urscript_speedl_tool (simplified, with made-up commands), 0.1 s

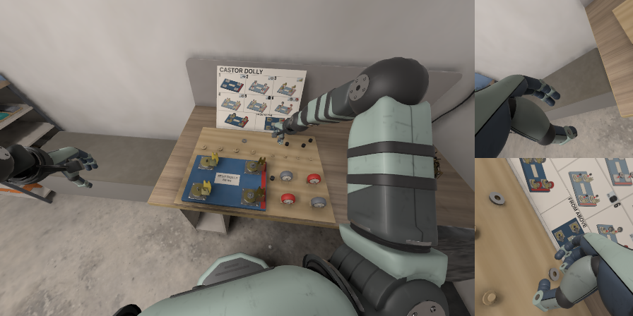R 185 530 525, -1 100 -1, -19 1 98, 23, tips 13 15 91, 13 64 91, 5 36 62, -8 34 55. L -375 343 212, 0 100 0, 39 0 -92, 45, tips 12 -10 105, 19 -68 105, 5 -68 106, -8 -34 55. Base. Camera 594, 0 79 61, 100 0 0

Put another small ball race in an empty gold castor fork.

right: speedl(in_tool([-0.123, 0.128, 0.056, -0.07, -0.02, 0.85]), a=5)
right: rq_move(184)
right: set_thumb([0.000, 0.000, 0.000])
right: set_index([0.000, 0.000, 0.000])
right: set_middle([0.000, 0.000, 0.000])
right: set_ring([0.000, 0.000, 0.000])
left: speedl(in_tool([0.000, 0.000, 0.000, 0.00, 0.00, 0.00]), a=5)
left: rq_move(113)
left: set_thumb([0.000, 0.000, 0.000])
left: set_index([0.000, 0.000, 0.000])
left: set_middle([0.000, 0.000, 0.000])
left: set_ring([0.000, 0.000, 0.000])
set_base([0.000, 0.000, 0.00])
